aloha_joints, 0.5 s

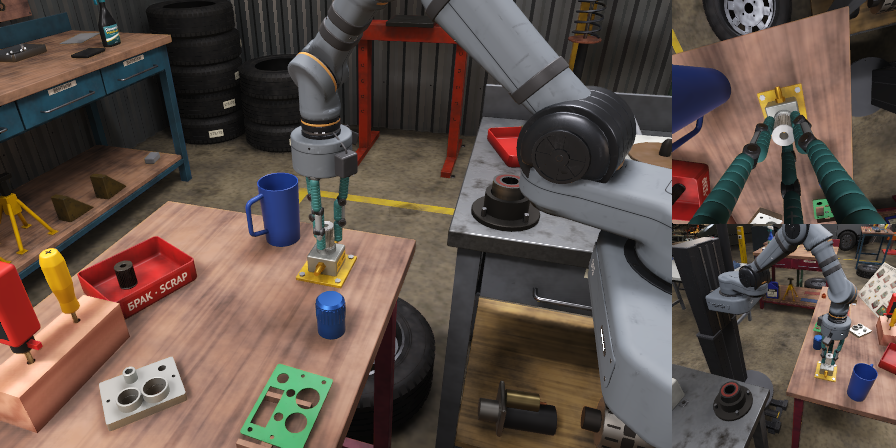R joints 22 -3 41 103 -11 42 -149, 566 -183 77, 1 0 -100, -87 -49 0, 30. Torso joints 829. Base. Camera 279 552 582, 29 -80 -52, -95 -32 -3
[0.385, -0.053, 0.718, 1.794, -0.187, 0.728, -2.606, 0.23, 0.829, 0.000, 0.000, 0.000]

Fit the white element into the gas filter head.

[0.386, -0.055, 0.721, 1.801, -0.182, 0.712, -2.610, 0.31, 0.828, 0.000, 0.000, 0.000]
